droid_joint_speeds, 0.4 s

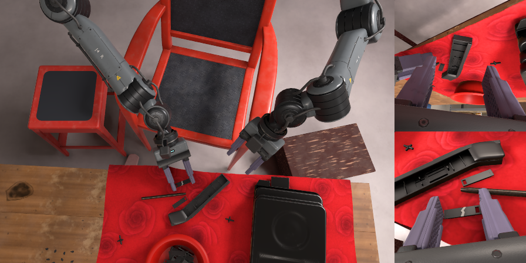R joints 58 32 -87 78 -7 -26 -102, 695 -90 20, 76 34 -55, 42 -91 1, 47. L joints 51 21 -40 78 -71 -36 67, 640 70 102, 40 -40 -82, 71 71 0, 60. Torso joints 306. Base. Camera 815 -46 871, -31 -1 -95, -5 100 1

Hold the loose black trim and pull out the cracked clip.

[0.00, 0.00, 0.00, -0.01, 0.00, 0.00, 0.00, 0.40, 0.00, 0.00, 0.00, 0.00, 0.00, 0.00, 0.00, 0.37, 0.000, 0.000, 0.000, 0.000]
